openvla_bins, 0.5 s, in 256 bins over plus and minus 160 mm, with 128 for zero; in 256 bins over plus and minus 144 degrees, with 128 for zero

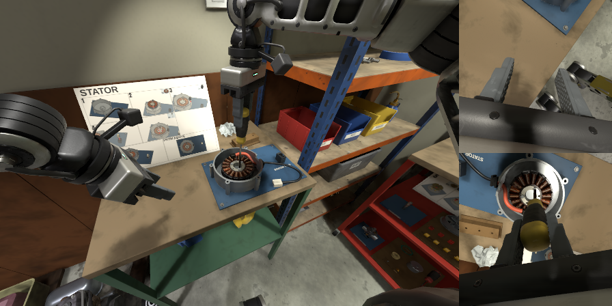R 32 -86 388, 0 77 63, -57 52 -64, 29. L -150 72 332, 33 44 83, 73 44 -52, 54. Base. Head -14 40. Camera 419, 0 -76 -65

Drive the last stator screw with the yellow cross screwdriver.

127 128 127 128 85 92 45 128 128 128 128 128 128 125 128 128 128 128 128
